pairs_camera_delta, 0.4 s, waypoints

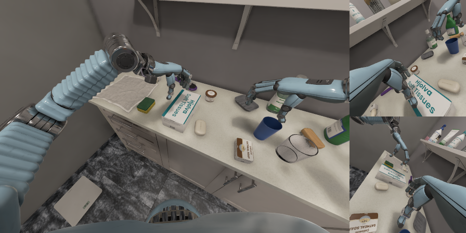R 308 -25 395, 0 65 76, -63 -59 50, 92, tips 16 34 127, 25 143 127, 6 144 127, -11 144 122, -28 147 106. L 12 -106 478, 8 69 72, -73 54 -43, 80, tips 16 -40 127, 25 -137 128, 6 -136 127, -11 -138 122, -28 -141 106. Camera 1357, 0 -65 -76

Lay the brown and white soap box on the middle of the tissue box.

R: position x=-14 y=+68 z=+10 rotation rx=-0.4 ry=-11.9 rz=-13.8 grip=+1 thumb thumb_x=+0 thumb_y=+0 thumb_z=+0 index index_x=+0 index_y=+0 index_z=+0 middle middle_x=+0 middle_y=+1 middle_z=+0 ring ring_x=+0 ring_y=+0 ring_z=+0 little little_x=+0 little_y=+0 little_z=+0 | L: position x=+61 y=+47 z=-4 rotation rx=-2.4 ry=+17.9 rz=+18.2 thumb thumb_x=+0 thumb_y=+0 thumb_z=+0 index index_x=+0 index_y=-1 index_z=+0 middle middle_x=+0 middle_y=-1 middle_z=+0 ring ring_x=+0 ring_y=+0 ring_z=+0 little little_x=+0 little_y=+0 little_z=+0
